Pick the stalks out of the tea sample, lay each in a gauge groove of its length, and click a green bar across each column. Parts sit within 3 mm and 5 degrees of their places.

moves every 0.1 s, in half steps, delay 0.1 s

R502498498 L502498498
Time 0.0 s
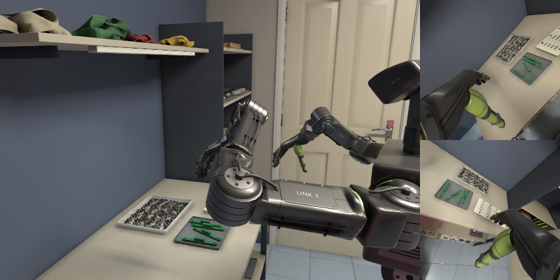C514 R576602540500600500417500555096t515488623i521606624m504606625r487607622l472604602e655592557 L507584471500600499583499444096t515512623i521394624m504394625r487393622l472396602e510562385

Rm500498500
Ri498500500m500481499r500489501l500498501
Ri496500500m500456485r500458494l502476507
Ri495500500m502445462r502437467l506446496
Rm502459456r503450448l507439468
Ri498500500m502483469l505462455
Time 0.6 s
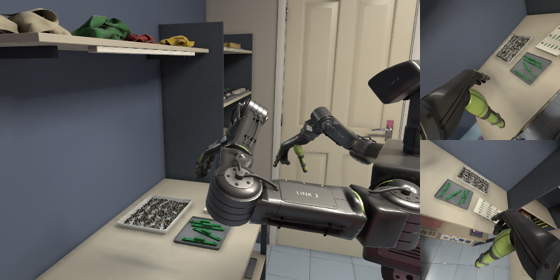C514 R576602540500600500417500555076t515488623i517605624m505552599r488550602l476562605e655592557 L508584471500600499583499444096t515512623i521394624m504394625r487393622l472396602e510562385

Rl501489465
Rm500499494l500500486
Rt500501500i500499500m500500496r500500495l500501494
R500494498t500512501i500489501
R500488498t500514501i500488501e498490502
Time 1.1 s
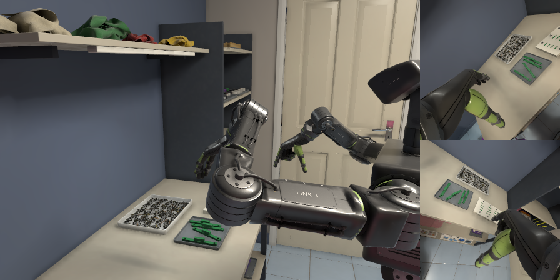C514 R576602540500600500417500556070t515489623i516604624m506544575r490540568l478539561e655592557 L508584471500600499583499444096t515512623i521394624m504394625r487393622l472396602e510562385

R502488496t500513499i500485495e498490502
Rt500511493i500486487e502496502
Rt500513485i500487484
Rt501511485i501490488
R500498498t501511489i501490495
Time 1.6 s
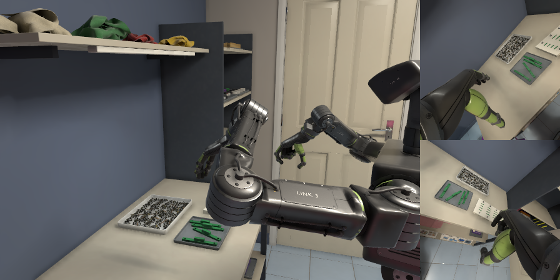C514 R576601540500600500417500555031t516514611i516577609m506544575r490540566l478539560e655590558 L508584471500600499583499444096t515512623i521394624m504394625r487393622l472396602e510562385

Rt501513495i501490499
R500496498t501514498i501488500
R502486498t501509500i501490500e500488500 L500488496e500490500
R502472498i501495500e502474500 L500472496e500476500
R502464498t500503500i500497500e502464500 L502462498e500466500
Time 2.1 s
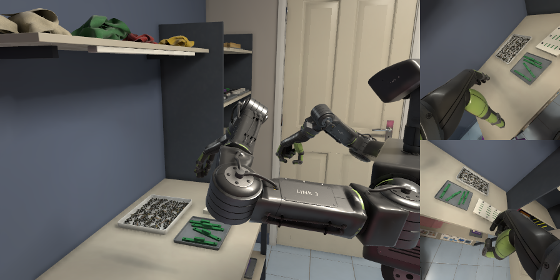C514 R576599540500600500417500556009t517529607i518563608m506544574r490540566l478539560e655589558 L507582471500600499583499444096t515512623i521394624m504394625r487393622l472396602e510561385

R502468498t500498499i501497499e500468500 L502468498e500468500
R502480498t500495499i500498499e500482500 L502482498e500480502
Rt500502500i500499500
Rt500504500
Rt500504500
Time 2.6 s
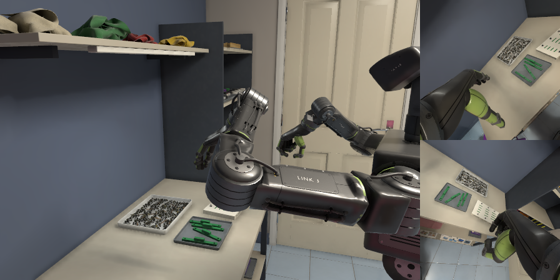C514 R576594540500600500417500555008t517529607i518561608m506544574r490540566l478539560e655583558 L507577471500600499583499444096t515512623i521394624m504394625r487393622l472396602e510555385

Rt500501499i500498499
Rt501506497i502492496m500500497r500501498l500500498
Rt501500500i500499499m500500499r500501500l500500499 B501499503
Rt500499501i499502501m500500501 B502498510
R500498498t500498502r500500501 B504496519
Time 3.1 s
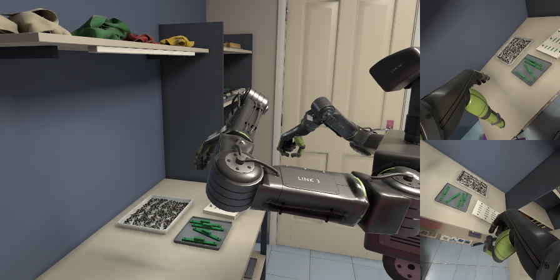C514 R576593540500600500416500555001t518534605i519557606m506544573r490541566l478539559e655583558 L507577470500600499583499445096t515512623i521394624m504394625r487393622l472396602e510555385

Rm500500501l501500501 B507493528
Ri500501500 B509491537
B511490545
B512489553
B514487560
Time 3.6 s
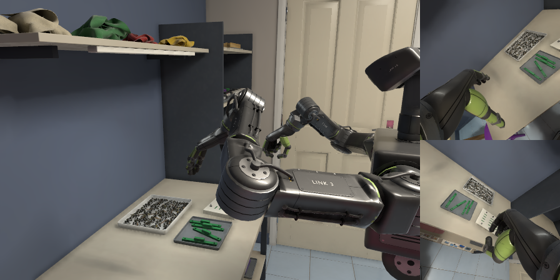C514 R560594538500600500410500543004t518533607i518561608m506544574r490540566l479539560e638583566 L501577460501600499590499456096t515512623i521394624m504394625r487393622l472396602e515555377

B516485566
B517484571
B518484575
B519483579
B519483580
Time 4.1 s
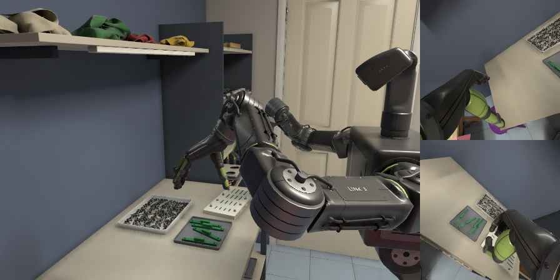C514 R530594529500600500402500518004t518533607i518561608m506544574r490540566l479539560e600583575 L494577438501600500598499481096t515512623i521394624m504394625r487393622l472396602e528555362

B520483582
B520482582
B520482581
B519483578
B518484576
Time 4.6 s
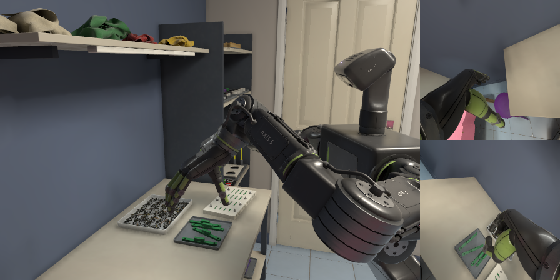C514 R499594508501600500401501488004t518533607i518561608m506544574r490540566l479539560e552583573 L493577410501600500599499512096t515512623i521394624m504394625r487393622l472396602e549555348

B517484572
B516485567
B515487561
B513489554
B511490546
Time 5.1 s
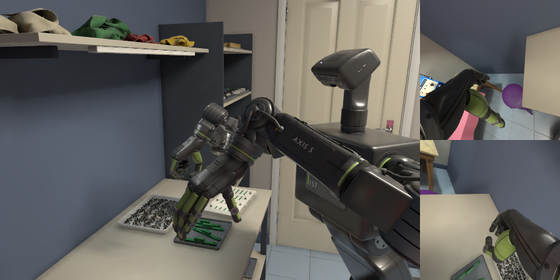C514 R480594484501600500407501463004t518533607i518561608m506544574r490540566l479539560e513583560 L498577388501600500593499537096t515512623i521394624m504394625r487393622l472396602e569555342

B509491538
B507493530
B505495522
B502497512
hold
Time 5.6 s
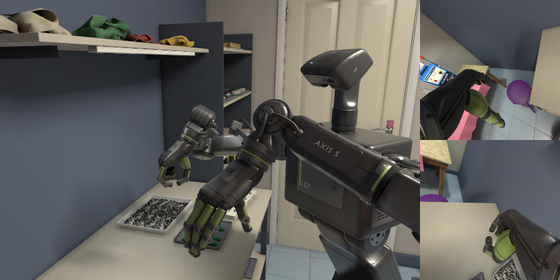C514 R473594472501600500412501452004t518533607i518561608m506544574r490540566l479539560e495583550 L503577378501600500588499548096t515512623i521394624m504394625r487393622l472396602e580555341

hold
hold
hold
hold
hold
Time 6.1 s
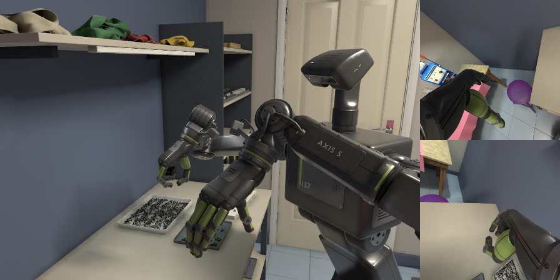C514 R473593471500600500412500452004t518533607i518561608m506544574r490540566l479539560e494583549 L503577378501600500588499548096t515512623i521394624m504394625r487393622l472396602e580555341

R504498498498500500500
R508498494496500496500
R512500490492498492500
R516504484488498490500
R519504479486498488500e502518496
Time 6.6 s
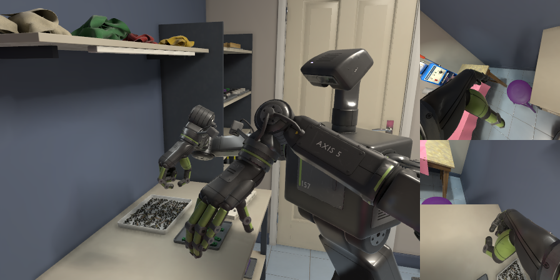C514 R475594469504600495413502451004t518533607i518561608m506544574r490540566l479539560e494584549 L503577378501600500588499548096t515512623i521394624m504394625r487393622l472396602e580555341

R525502473482498485500e502522494
R529502469477500479500e502524492
R533500467473500475500e506528498
R535498465469500471500e508530498
R537492465467502467500e510532498
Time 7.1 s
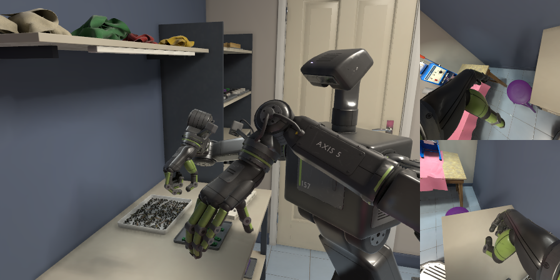C514 R483595461523594475414508450004t518533607i518561608m506544574r490540566l479539560e495589549 L503577378501600500588499548096t515512623i521394624m504394625r487393622l472396602e580555341

R541488465465502463500e512538496
R541480465461504459500e516540498
R539474469461504453500e518542499
R537464475458506447500e522544501
R533456481456508443500e528546503
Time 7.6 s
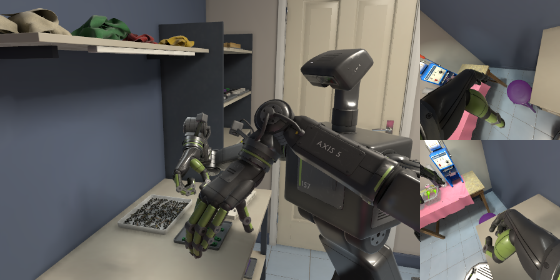C514 R494589451553565446418523447004t518533607i518561608m506544574r490540566l479539560e499599548 L503577378501600500588499548096t515512623i521394624m504394625r487393622l472396602e580555341

R526448489454510439500
R514442500454512435500
R502438512452514429500
R489434526452514425500e550550513
R473434541450516423500e555544516
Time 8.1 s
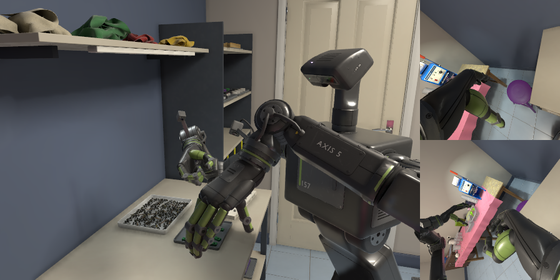C514 R498571450565497424433545441004t518533607i518561608m506544574r490540566l479539560e509612550 L503577378501600500588499548096t515512623i521394624m504394625r487393622l472396602e580555341

R462432555446514420500e560544516
R460432567440508418500e562540514
R464434565436504424500e556534510
R470442555434500434500e544528505
R467456543438500440500e532522499
